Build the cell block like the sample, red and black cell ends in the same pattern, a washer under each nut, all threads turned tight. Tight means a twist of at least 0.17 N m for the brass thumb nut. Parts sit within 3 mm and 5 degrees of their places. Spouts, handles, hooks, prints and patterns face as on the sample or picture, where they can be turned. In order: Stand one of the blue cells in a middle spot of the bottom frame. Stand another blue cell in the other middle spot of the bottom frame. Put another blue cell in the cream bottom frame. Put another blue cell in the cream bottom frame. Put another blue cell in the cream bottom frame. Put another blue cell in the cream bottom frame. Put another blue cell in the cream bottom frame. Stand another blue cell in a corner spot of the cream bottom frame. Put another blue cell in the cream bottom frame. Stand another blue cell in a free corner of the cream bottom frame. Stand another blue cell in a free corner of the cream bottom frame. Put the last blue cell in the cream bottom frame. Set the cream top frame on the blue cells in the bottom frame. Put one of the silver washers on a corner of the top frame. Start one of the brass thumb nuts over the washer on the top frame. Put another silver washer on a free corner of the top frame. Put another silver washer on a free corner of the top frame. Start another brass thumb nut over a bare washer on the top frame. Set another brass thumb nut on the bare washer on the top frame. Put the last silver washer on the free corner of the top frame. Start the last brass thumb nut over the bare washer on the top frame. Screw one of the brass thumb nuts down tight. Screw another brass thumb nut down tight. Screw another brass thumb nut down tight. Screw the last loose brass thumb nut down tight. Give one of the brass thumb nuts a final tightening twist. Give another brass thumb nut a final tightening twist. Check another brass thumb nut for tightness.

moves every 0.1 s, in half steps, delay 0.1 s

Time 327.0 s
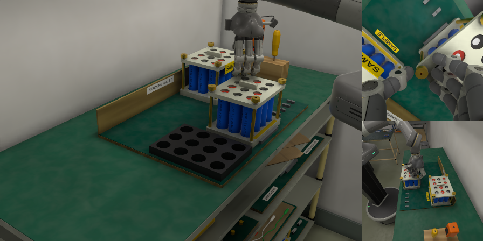C527 R551612567500600500531500405031t500471676i530525678m500526678r470526678e535525472

R502500501500396500500
R502498501500388500500
R502498501500386500500e527440514
R500498500500384500500
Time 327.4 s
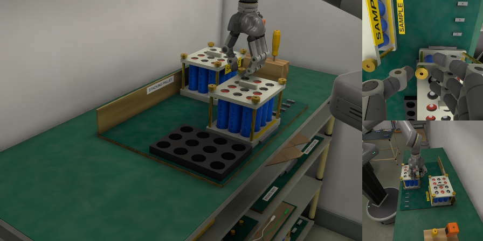C527 R551612568500600499591500459031t500471676i530525678m500526678r470526678e540511475

R499500502500384500500
R501498503500384500500e534444520
R501498503500384500500
R500500500500384500500
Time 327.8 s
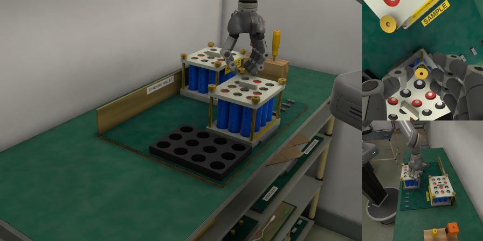C527 R551612568501600500589500545031t500471676i530525678m500526678r470526678e548499480

R500500500500386500500e541454522
R499498502499386502500
R497498501499384502500
R500498500500384500500e542464523
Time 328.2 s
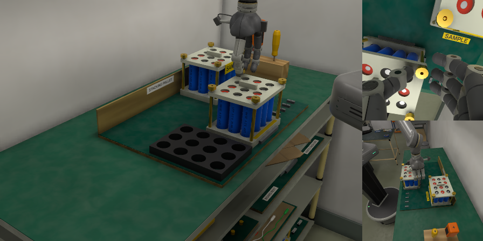C527 R551612568500600500522500598031t500471676i530525678m500526678r470526678e558489486

R500500500500386500500
R498500499500386500500
R498498499500384500500e541474525
R501498498500384500500
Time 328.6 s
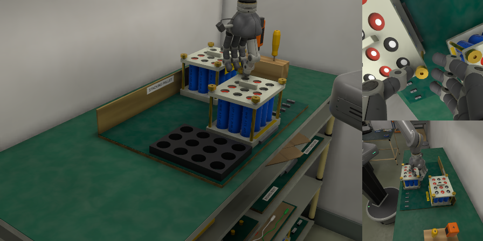C527 R551611568500600500438500579031t500471676i530525678m500526678r470526678e567482491

R501500498500386500500
R500500500500386500500e539484525
R500500500500384500500
R499500497500384500500
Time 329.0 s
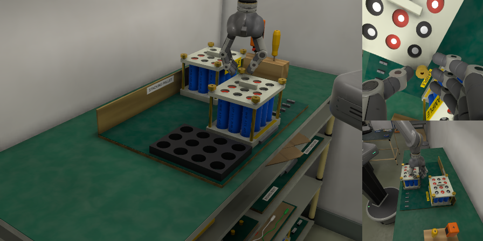C527 R551612568500600501400500502031t500471676i530525678m500526678r470526678e576478497

R501500498500386500500e535490523
R503500499500384500500
R501500498498384499500t500506500i500496500m500495500r500496500
R500498500500384500500e533496522
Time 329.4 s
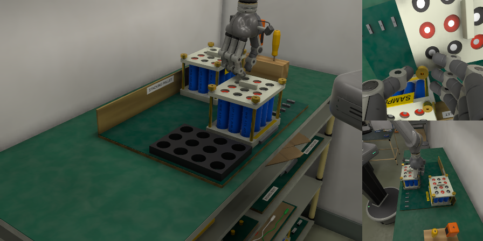C527 R551612568500600500435500424030t500472676i530525678m500526678r470525678e584476502

R500500500500392500500i500496500m500495500r500496500
R501500498500412500500t500505500i500496500m500495500r500495500
R500500500500444500500t500503499i500499500m500499500r500499500
R500500500500500500500t500507497i500498499m500497499r500498499
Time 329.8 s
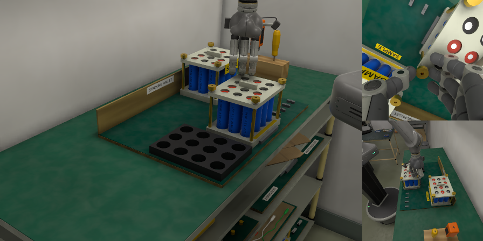C527 R551611568500600500495500400021t500477676i530520678m500521678r470520678e590476506

R499500497499552502500t500511495i500496498m500495497r500497498
R499500497499590502500e469502482
R498500499500610500500t500511496m500494498r500497499
R497498498500618500500
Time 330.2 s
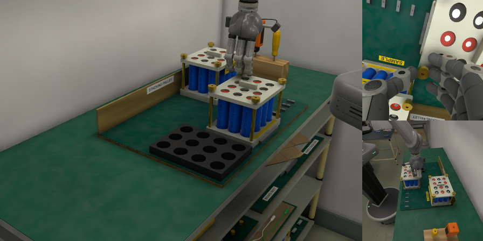C527 R551612568500600500441500419018t500479675i530517676m500521678r470518676e585476502

R497498498500618500500t500511496i500498500m500492498r500498500
R497498498500618500500r500498500
R496498500500618500500e458514473
R497498501500618500500i500499500m500491498
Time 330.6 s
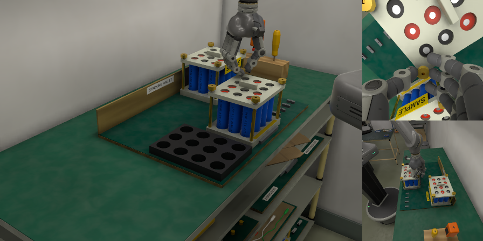C527 R551612568500600500400500495018t500480675i530515676m500521678r470516676e577478497

R496498502500618500500i500499500r500499500
R496498502500618500500t500510497e455518473
R498498503500618500500m500491497
R498498503500618500500
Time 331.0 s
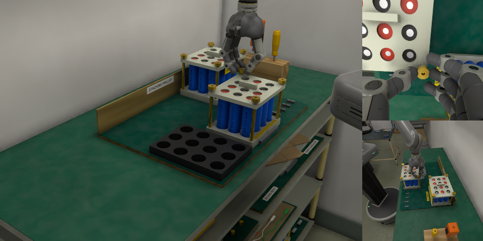C527 R551612568500600500433500574018t500479675i530515676m500521678r470515676e568482492

R500498504500618500500t500509497i500501500m500492497r500501500e455528471
R500500504501618498500t500508498m500493498
R501500503501618498500t500507498i500502501r500502501
R502498504502618501500e455536471
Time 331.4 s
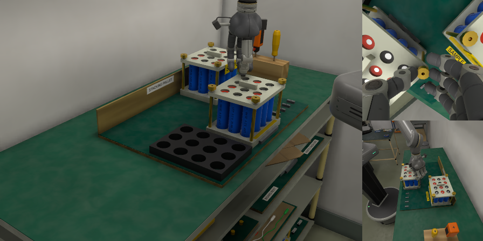C527 R551612568501600499515500599018t500479676i530515676m500521678r470516676e558488486

R502498504502616501500t500506498m500493498
R503500502500616500500t500506498i500501500m500494498r500501500
R503500502500618500500t500505498i500501500m500495498r500501500
R504500500500618500500r500502500e455556473
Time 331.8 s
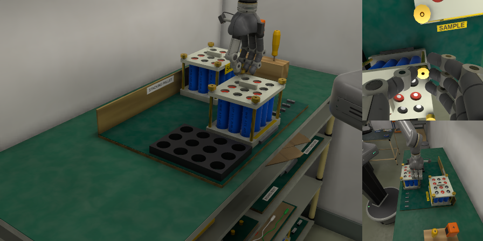C527 R551612568500600500586500551019t500479676i530517677m500521678r470517677e549497480

R504500500500618500500
R503500499501618498500t500506498
R503498499498618499500t500508497m500494498r500499500
R504500498500616500500i500499500r500498500e468564483
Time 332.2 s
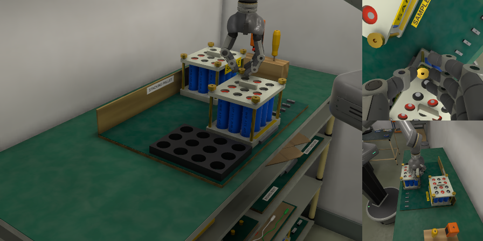C527 R551611568500600500594500465019t500478676i530517677m500520678r470518677e541510475

R504500498500616500500t500509497
R502498497500614500500
R501500498500608500500t500506498m500495499
R501500498500592500500t500502500m500499500e484554493
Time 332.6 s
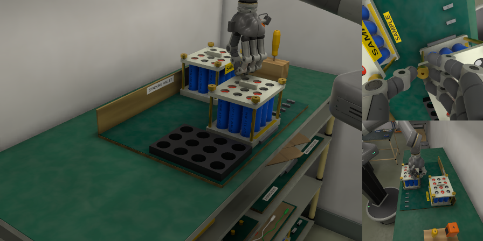C527 R551612568500600500536500407019t500478676i530516677m500520678r470516677e535523472

R499498497500568500500t500499500i500502500m500501500r500502500
R499500497499536502500t500498500i500503500m500502500r500503500
R501500498t500497499i500505500m500504499r500505500
Rt500496499i500506500m500505499r500506500
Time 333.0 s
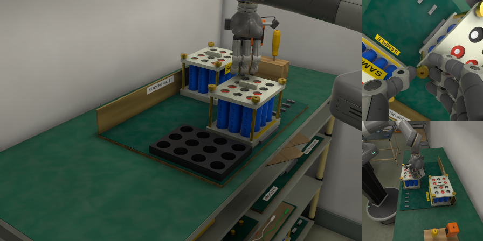C527 R551612568499600500505500400023t500476676i530519677m500522678r470519677e534528471

Rt500495500i500506501m500504500r500506501
Rt500496500i500505501
R500500500500494500500t500498500r500503501
R500500500500470500500
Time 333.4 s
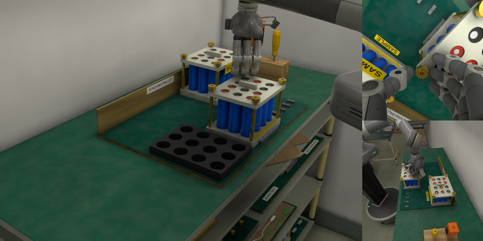C527 R551612568499600500507500400031t500471676i530525678m500526678r470524678e534528471

R500498500501442498500e507474504
R502498501501416498500r500501500
R502500501500398500500
R502500501500390500500
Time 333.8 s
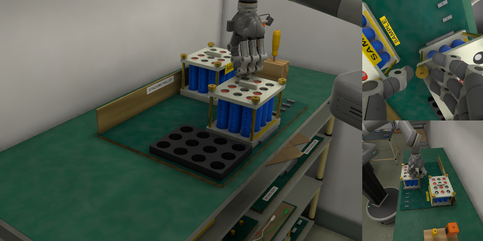C527 R551612568500600500562500421031t500471676i530525678m500526678r470526678e537519473

R502498501500386500500e527440514
R500498500500384500500
R499500502500384500500i500501500
R501500503500384500500
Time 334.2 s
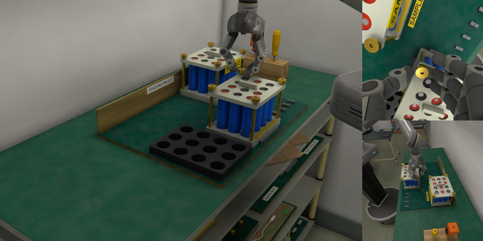C527 R551612568500600500600500497031t500471676i530525678m500526678r470526678e544505477

R502498501500384500500e535448519
R500498500500384500500
R500500500500386500500
R499498502500386500500
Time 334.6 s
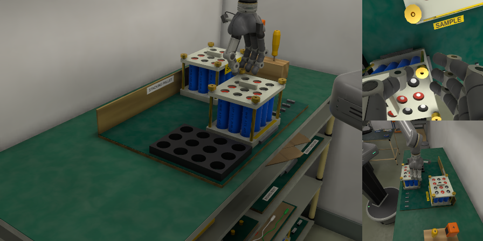C527 R551612568501600500565500576031t500471676i530526678m500526678r470526678e552494482

R499498502500384500500e541460525
R497500501500384500500
R498500499500384500500
R500498500500384500500e543470526
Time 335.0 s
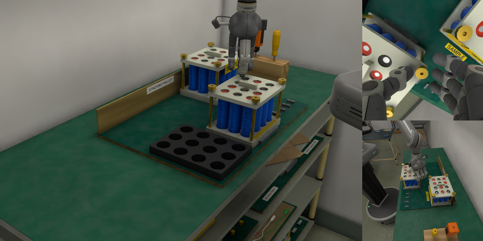C527 R551612568501600500493500600031t500471676i530526678m500526678r470526678e559487487

R501498498499384502500
R499500497500386500500
R500500500500386500500e538482522
R500500500500384500500
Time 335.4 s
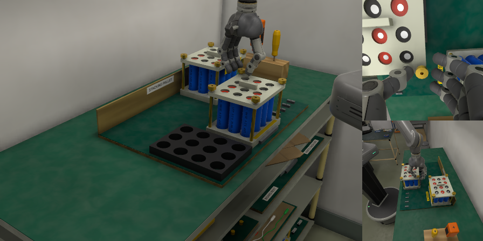C527 R551611568500600500413500549031t500471676i530526678m500526678r470526678e571480494

R501500498500384500500
R501498498500386500500
R501500498500386500500e533490522
R500500500500384500500
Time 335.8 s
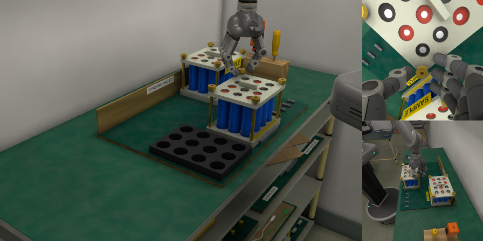C527 R551611568500600501407500463031t500471676i530526678m500526678r470526678e580477499

R501500498500384500500t500504500i500497500m500496500r500496500
R503500499500384500500t500505500i500496500m500495500
R503500499500388500500i500496500r500496500e530496520
R500500500500408500500t500505500i500496500m500495500r500495500
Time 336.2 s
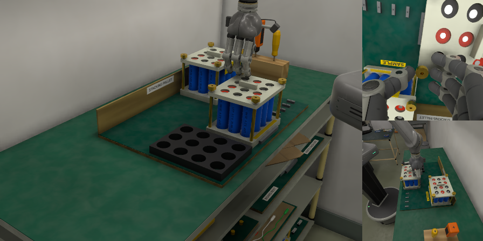C527 R551611568500600500469500405024t500475676i530523678m500522678r470522678e588476504

R498500499500436500500t500504500i500496500
R500500500500490500500t500503499i500499500m500499500r500499500
R500500500500542500500t500507497i500498499m500497499r500499499
R498500499500582500500t500512495i500497498m500494497r500497498
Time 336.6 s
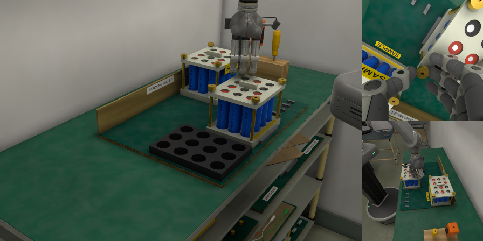C527 R551611568500600500481500402021t500477676i530520678m500521678r470520678e589476505

R498500499500606500500i500496498m500493497r500496498
R499500497500616500500t500512496i500496499m500492498r500495499e461506475
R499500497500618500500
R497498498500618500500m500492498
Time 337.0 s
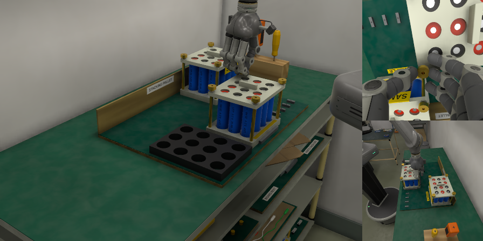C527 R551612568500600501414500448018t500479675i530516676m500521678r470515676e581477500

R497498498499618502500i500498500e458512473
R497500498499618502500m500491497
R496500500500618500500t500510497
R496500500500618500500t500509497
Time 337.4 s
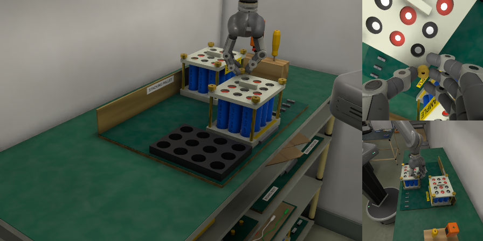C527 R551612568500600500406500534018t500479675i530514676m500521678r470514676e573480495

R497500501500616500500i500501500m500492497e455520473
R497500501500616500500t500508498m500493498r500501501
R496500502500618500500i500502501
R498500503500618500500t500507498e455532471
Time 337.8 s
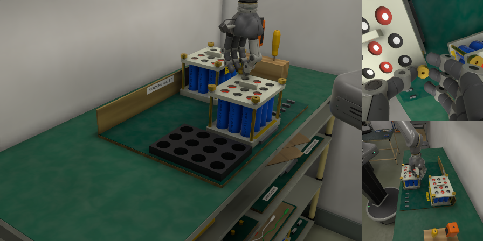C527 R551612568500600500467500594018t500479675i530515676m500520678r470515677e564484489

R498500503500616500500
R499500502500618500500t500506498m500494498r500501500
R501500503502618501500t500505498i500501500e453540470
R501500503501618498500m500495498r500502500
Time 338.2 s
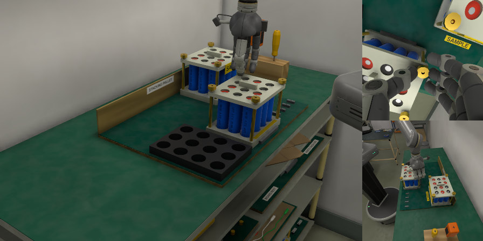C527 R551612568500600499553501585018t500479676i530516677m500520678r470515677e554492483

R501500503501616498500t500505498i500502500
R501500503500616500500i500501500
R503500502500616500500t500506498m500494498r500499500e459556475
R503500502500616500500t500508498i500499500
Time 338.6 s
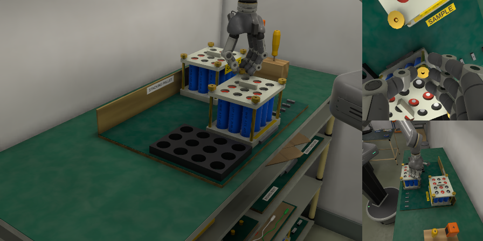C527 R551612568500600499599500513019t500478676i530517677m500520678r470517677e545503478

R503500499501618498500t500509497i500498499m500493498r500498499
R503500499500618500500
R503500499500616500500i500498500e469566482
R503500499500614500500t500508497i500499500
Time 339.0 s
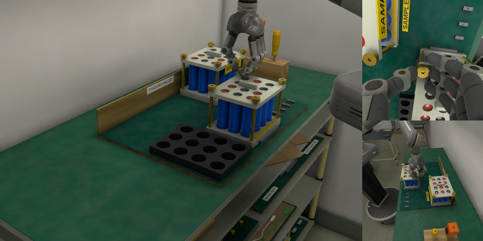C527 R551612568500600500573500432018t500479676i530516676m500520678r470515676e538516473

R503500499500610500500t500506498m500494498
R504500498500594500500t500502499m500498499
R502500497498572499500t500499500i500501500m500501500r500501500
R501500498498542499500t500498500i500503500m500502500r500502500
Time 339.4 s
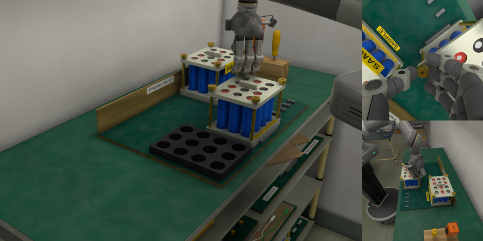C527 R551612568500600500511500401020t500477676i530515676m500520678r470515676e534527471

Rt500497500i500505500m500504500r500504500
Rt500496500i500505500m500505500r500505500
Rt500495500i500506501r500507501
Ri500505501r500507501
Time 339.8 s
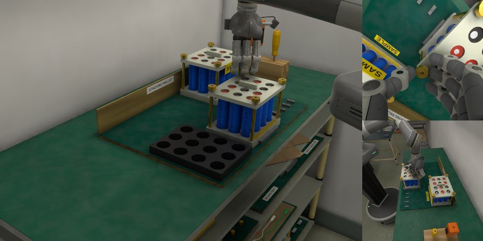C527 R551612568500600500505500400028t500474676i530521676m500525678r470520676e534528471

R500500500500498500500t500498500i500505501r500506501
R501500498500476500500i500503501r500504501e502492501
R501498498500448500500i500502501r500502501
R502498501500420500500
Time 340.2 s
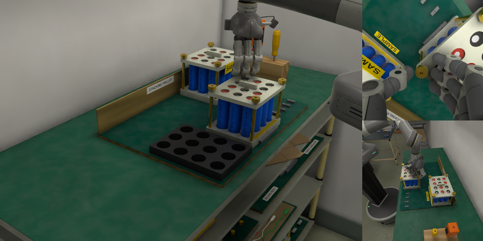C527 R551612567500600500518500402031t500472676i530525678m500526678r470525677e534528471

R502500501500400500500i500501500
R502500501500390500500e522442513
R502498501500386500500
R501498503500384500500
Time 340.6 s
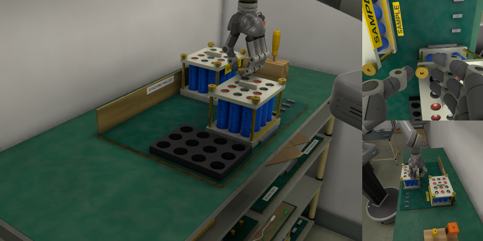C527 R551612568500600500587499451031t500472676i530526678m500526678r470526678e539513475

R499498502500384500500e532442517
R502500501500384500500
R500500500500384500500
R499498502500386500500e538450522
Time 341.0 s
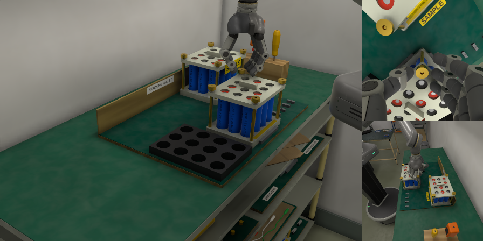C527 R551612568501600500593500537031t500472676i530526678m500526678r470526678e547500479

R499498502500386500500
R500500500500384500500
R500500500500384500500e541458525
R500498500500384500500
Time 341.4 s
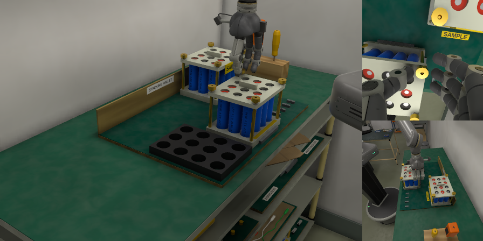C527 R551612568501600500531500595031t500472676i530526678m500526678r470526678e556490485

R498500499500384500500
R500500500500386500500e542472527
R500498500500386500500
R498498499500384500500
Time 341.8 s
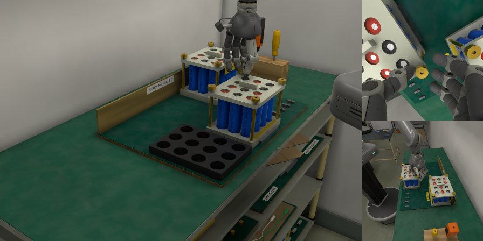C527 R551612568500600501446500584031t500472676i530526678m500526678r470526678e566483490

R500500500500384500500e540480526
R500500500498386499500
R499500497498386499500
R500498500500384500500
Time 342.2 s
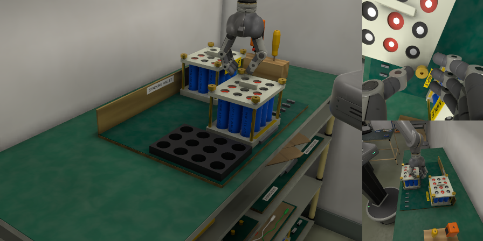C527 R550612568500600500401500511031t500472676i530526678m500526678r470526678e575479496

R503500499500384500500e536488521
R501500498500384500500
R499500497500386500500t500503500i500498500m500498500r500498500
R503500499500386500500t500505500i500496500m500495500r500496500e533494522
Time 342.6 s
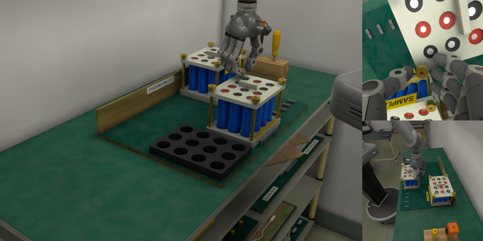C527 R550612568500600500429500430031t500472676i530526678m500526678r470526678e584476501

R503500499500386500500t500505500r500496500
R501500498500402500500t500505500i500496500m500495500r500496500
R500500500500426500500t500501500i500496500m500496500r500496500
R500500500498478499500t500502499i500501500m500499500r500499500
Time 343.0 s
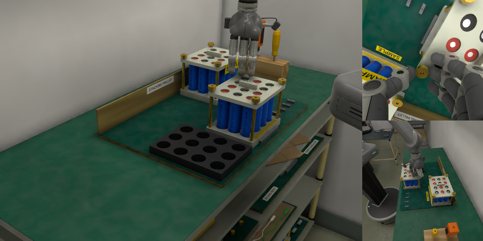C527 R551611568500600501494501400021t500476676i530521678m500521678r470521678e590476506

R500500500498534499500t500507497i500499499m500498499r500498499
R498500499500578500500t500512495i500497498m500495498r500497498e474502482
R498500499500604500500t500513495i500495498r500496498
R498500499500614500500i500495499m500493498r500496499
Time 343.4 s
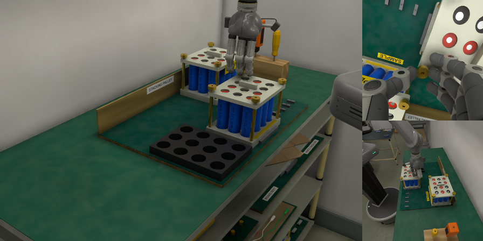C527 R551612568500600500448500415019t500478675i530519676m500520678r470518676e585476503

R498498499500616500500e463506473
R497498498502616501500t500510497
R496498500502618501500t500510497m500491497r500499500
R496498500500618500500i500499500r500499500
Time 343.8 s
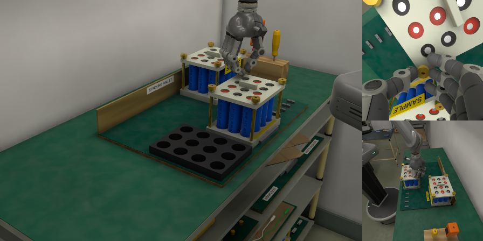C527 R551612568500600500403500475018t500479675i530516676m500521678r470515676e580477499

R497500501500616500500t500511496e455516473
R496500502500616500500
R496500502500616500500
R498498503500618500500t500510497e456522472
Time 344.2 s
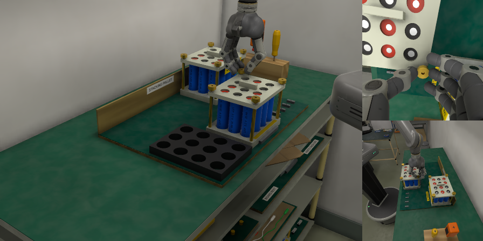C527 R551612568500600500427501568018t500479675i530515676m500521678r470515676e569481492

R498498503502618501500t500509497
R498500503502616501500
R501500503500616500500i500501501m500492498e454534472
R501500503500616500500r500501501
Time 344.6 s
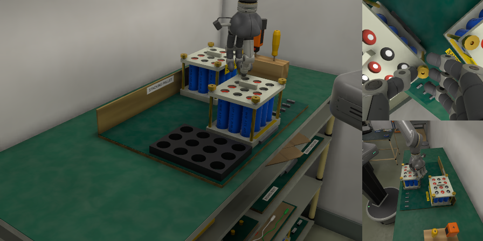C527 R551612568500600500506500600018t500479675i530515676m500521678r470515676e559488486

R501500503500618500500t500508498
R502500504500618500500e454546472
R503500502500616500500t500506498m500492498
R502500501501616498500t500506498i500501500m500494498r500501500
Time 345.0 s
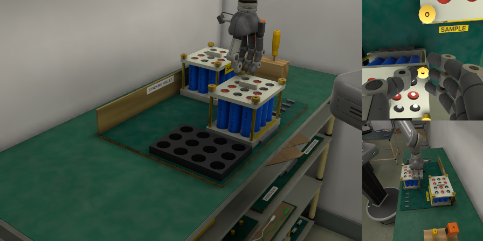C527 R551612568500600500581500558018t500479676i530516677m500521678r470516677e550497480

R504500500501616498500t500505498m500495498
R504500500500616500500t500504498i500502500r500502500e460560476
R503500499500616500500
R503500499500616500500t500505498
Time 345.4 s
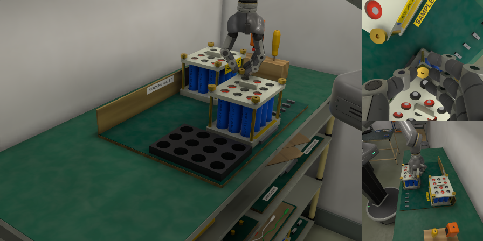C527 R551611568500600500596500473019t500478676i530518677m500520678r470517677e541509475

R501500498500616500500t500508498i500499500m500494498r500499500
R501500498500614500500t500510497i500498500m500492498r500498500
R501500498500612500500m500493498e477566488
R501500498499598502500t500504499i500499500m500497499r500499500
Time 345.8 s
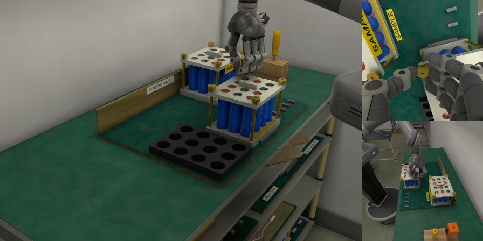C527 R551611568500600500551500414018t500479676i530517677m500521678r470516677e537519473

R500500496497576501500t500499500i500502500m500500499r500502500
R500500496498546499500t500497500i500504500m500502500r500504500
R501500498500518500500t500497500i500505500m500503500r500505500
Rt500496499i500506500m500504500r500506500
